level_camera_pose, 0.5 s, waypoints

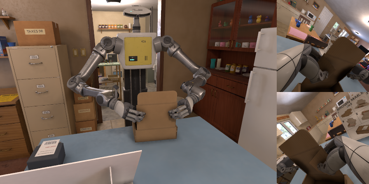R 12 367 766, 93 35 12, 12 2 -99, 16, tips 16 34 133, 24 65 135, 6 66 135, -11 64 132. L 165 367 786, -93 35 -11, -12 -1 99, 16, tips 16 -34 133, 24 -65 135, 7 -66 135, -11 -63 132. Base. Camera 542, -1 31 95, 100 2 0
R503592442593535512512502401016t500500500i500500500m500500500r500500500 L541592446407535489488499599016t500500500i500500500m500500500r500500500 B500500500

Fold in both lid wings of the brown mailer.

R506592440593535512512502401000t500510498i500493498m500497500r500498499 L539592444407534489488499599000t500490498i500506499m500504499r500505498
